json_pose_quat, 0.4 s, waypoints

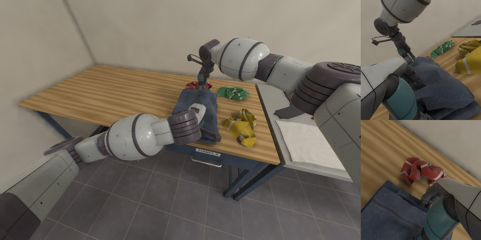R 932 -63 900, -34 6 -94, 93 -16 -34, 71, tips 21 12 154, 30 103 154, 6 103 154. L 640 -38 901, 33 -6 -94, -93 17 -34, 75, tips 21 -10 153, 30 -106 155, 6 -106 155. Base. Head 5 45. Camera 236 7 1324, 70 6 -71, 9 -100 0
{"right": {"position": [0.932, -0.063, 0.900], "rotation": [0.134, -0.755, -0.633, 0.109], "gripper": 0.071, "thumb": [0.021, 0.012, 0.154], "index": [0.030, 0.103, 0.154], "middle": [0.006, 0.103, 0.154]}, "left": {"position": [0.640, -0.038, 0.901], "rotation": [0.110, -0.630, 0.757, -0.130], "gripper": 0.075, "thumb": [0.021, -0.010, 0.153], "index": [0.030, -0.106, 0.155], "middle": [0.006, -0.106, 0.155]}, "base": [0.000, 0.000, 0.000], "head": [0.087, 0.785]}

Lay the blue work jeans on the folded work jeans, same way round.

{"right": {"position": [1.000, -0.077, 0.913], "rotation": [0.067, -0.763, -0.641, 0.052], "thumb": [0.021, 0.013, 0.154], "middle": [0.006, 0.104, 0.154]}, "left": {"position": [0.574, -0.022, 0.906], "rotation": [0.058, -0.637, 0.765, -0.068], "middle": [0.006, -0.106, 0.154]}}
